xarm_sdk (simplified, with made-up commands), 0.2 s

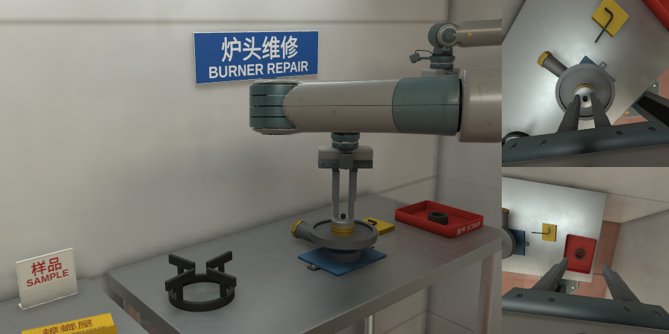R 586 -278 287, 0 0 -100, 0 -100 0, 84. L 556 150 123, 0 0 -100, -68 -73 0, 24. Base. Camera -298 1096 559, 77 -59 -24, -61 -79 -2
right.set_servo_cartesian([586.0, -277.9, 287.5, -179.8, -0.1, -0.2])
right.set_gripper_position(555)
left.set_servo_cartesian([555.9, 149.5, 122.9, 179.8, 0.0, -43.0])
left.set_gripper_position(163)
base.move(0.0, 0.0, 0.0)

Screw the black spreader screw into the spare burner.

right.set_servo_cartesian([586.1, -277.7, 287.6, -179.8, -0.1, -0.2])
left.set_servo_cartesian([556.1, 150.2, 123.0, 179.8, 0.0, -8.5])
base.move(-0.1, 0.1, 0.0)
